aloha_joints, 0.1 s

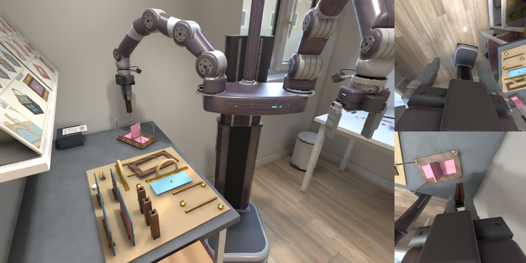R joints 119 46 16 68 1 50 -87, -184 -626 225, 1 0 -100, -54 -84 0, 21. L joints -4 16 13 106 0 45 4, 425 163 325, 0 0 -100, 0 -100 0, 94. Torso joints 819. Base. Camera 923 -259 578, -89 2 -45, 1 100 1
[-0.065, 0.286, 0.220, 1.858, 0.001, 0.778, 0.064, 1.00, 2.084, 0.801, 0.276, 1.195, 0.011, 0.867, -1.520, 0.23, 0.819, 0.000, 0.000, 0.000]

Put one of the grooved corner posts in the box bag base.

[-0.065, 0.286, 0.220, 1.859, 0.001, 0.778, 0.065, 1.00, 2.085, 0.828, 0.288, 1.187, 0.011, 0.836, -1.521, 0.00, 0.819, 0.000, 0.000, 0.000]
